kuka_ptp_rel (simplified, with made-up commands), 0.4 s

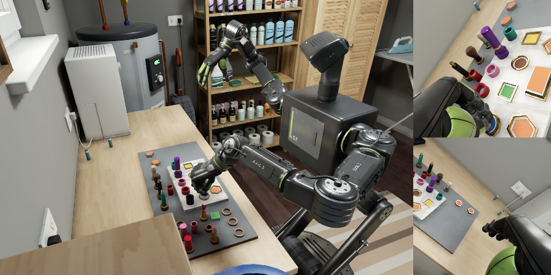R joints 51 108 5 120 114 -96 29, 288 -381 294, 0 -1 -100, 100 0 0, 96, tips 15 -12 123, 21 106 124, 4 106 125, -13 107 122, -28 104 102. L joints 95 27 -89 105 67 -63 45, 510 -19 55, 2 0 -100, -77 63 -2, 0, tips 16 -44 124, 23 -51 124, 6 -47 123, -10 -43 56, -22 -42 51. Torso joints 341. Camera 786 659 674, -34 -80 -49, -91 41 -3

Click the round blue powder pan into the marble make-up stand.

R: PTP_REL {A1 0.79, A2 -0.14, A3 -0.27, A4 0.16, A5 0.08, A6 -0.39, A7 0.09}
L: PTP_REL {A1 0.42, A2 0.01, A3 0.29, A4 0.75, A5 0.09, A6 -0.61, A7 0.62}
L: GRIP(0.6)
